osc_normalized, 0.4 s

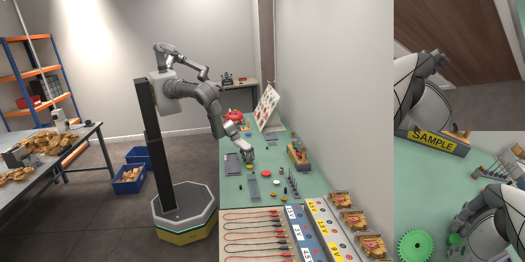R 384 -561 19, 0 0 -100, 47 -88 0, 19, tips 15 29 134, 26 64 136, 7 66 135, -11 43 71. L 557 437 174, 0 0 -100, -98 -18 0, 104, tips 6 38 115, 25 -142 112, 7 -143 113, -11 -143 109. Base. Camera -164 -1786 807, 20 90 -38, 95 -27 -15

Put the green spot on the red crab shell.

[0.001, 0.005, 0.067, 0.000, 0.000, 0.000, 0.96, 0.008, 0.065, -0.021, -0.006, -0.035, -0.010, -0.004, -0.032, -0.016, 0.000, 0.004, -0.030, 0.000, 0.000, 0.000, 0.000, 0.000, 0.000, -1.00, 0.000, 0.000, 0.000, 0.000, 0.000, 0.000, 0.000, 0.000, 0.000, 0.000, 0.000, 0.000, 0.000, 0.000, 0.000]
